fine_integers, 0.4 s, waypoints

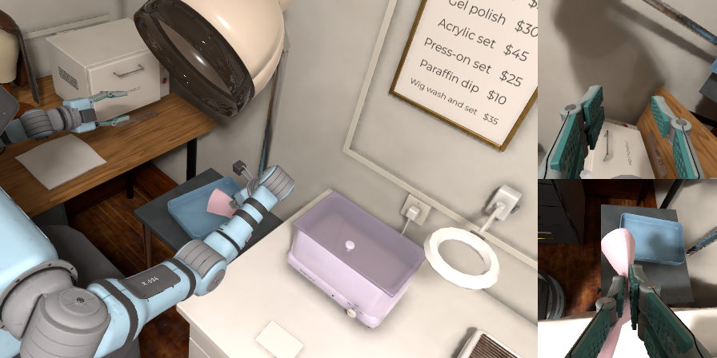R 570 -13 959, 16 58 -80, 99 -6 16, 5. L 523 410 1044, 99 -1 -15, -14 -42 -89, 55. Camera -64 -542 1780, 62 43 -66, 66 -74 14
57014,-1333,95874,-19327,-19089,-7863,502,52251,41013,104450,-16538,10641,-14368,5497

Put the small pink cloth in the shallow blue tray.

58529,5514,98572,-19315,-19984,-7855,655,58241,38503,100055,-21910,6356,-15212,4466
